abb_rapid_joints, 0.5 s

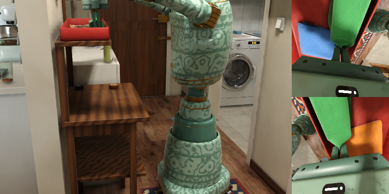R joints 117 2 -97 47 157 -128 1, 559 -43 1191, -6 -1 -100, 100 1 -6, 4. L joints 118 20 -98 63 155 -126 -2, 557 147 1192, -5 0 -100, -100 0 5, 5. Torso joints 354. Base. Camera 609 1613 1324, -18 -93 -31, -98 19 0
T_ROB_R: MoveAbsJ [116.7,2.1,-97.1,47.3,157.2,-127.7,0.7], vmax, fine, tool0;
T_ROB_R: g_MoveTo 4.4;
T_ROB_L: MoveAbsJ [118.3,19.9,-98.4,63.1,155.0,-125.6,-2.4], vmax, fine, tool0;
T_ROB_L: g_MoveTo 5.1;
Set_torso [353.7];
Set_base [0.0,0.0,0.0];

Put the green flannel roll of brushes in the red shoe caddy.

T_ROB_R: MoveAbsJ [113.6,-0.1,-92.6,42.2,153.0,-130.6,0.2], vmax, fine, tool0;
T_ROB_R: g_MoveTo 4.2;
T_ROB_L: MoveAbsJ [116.7,18.1,-98.0,58.9,153.7,-125.8,-4.6], vmax, fine, tool0;
T_ROB_L: g_MoveTo 4.8;
Set_torso [355.1];
Set_base [-0.1,0.0,0.0];
